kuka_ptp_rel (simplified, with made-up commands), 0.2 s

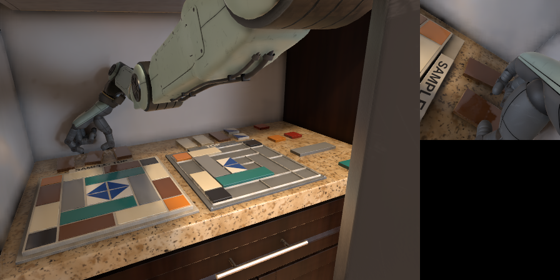R joints -6 63 32 36 -87 -75, 793 205 27, -1 0 -100, 13 99 -1, 31, tips 22 22 131, 22 91 132, 8 52 89, -14 48 80. Torso joints 616. Base. Camera -129 171 341, 88 -36 -32, -39 -92 -3

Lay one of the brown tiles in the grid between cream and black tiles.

PTP_REL {A1 -0.12, A2 0.17, A3 -0.43, A4 -0.03, A5 0.28, A6 -0.06}
GRIP(31.2)
